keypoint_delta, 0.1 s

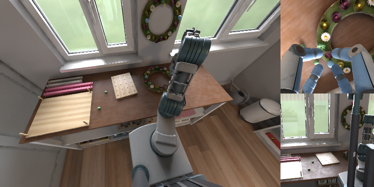R 296 538 614, 0 100 4, -37 -4 93, 34, tips 0 -27 157, 26 0 158, 0 27 157, -27 0 157. Base. Camera 1490, 0 82 57, 100 0 0

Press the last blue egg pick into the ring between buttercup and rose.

R499500496498500503502501494t500501500i500500500m500500500r501500500 B500500500
